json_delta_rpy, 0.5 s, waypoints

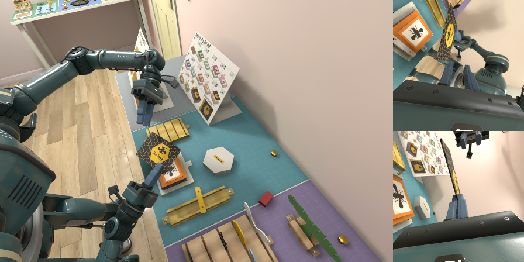R 433 -55 153, 82 46 34, -30 -16 94, 1. L 437 75 237, -48 -71 -52, -46 -30 84, 26. Base. Camera 434 -433 711, 22 62 -75, 91 -40 -7

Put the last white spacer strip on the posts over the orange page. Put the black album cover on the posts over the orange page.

{"right": {"position": {"x": -4.7, "y": 11.9, "z": -56.0}, "rotation": {"roll": -15.2, "pitch": 11.1, "yaw": -29.5}, "grip": 0.00}, "left": {"position": {"x": -21.4, "y": -18.5, "z": -74.3}, "rotation": {"roll": -6.1, "pitch": -28.1, "yaw": -11.4}}, "base": {"forward": -0.1, "left": 0.0, "turn_left": 0.0}}
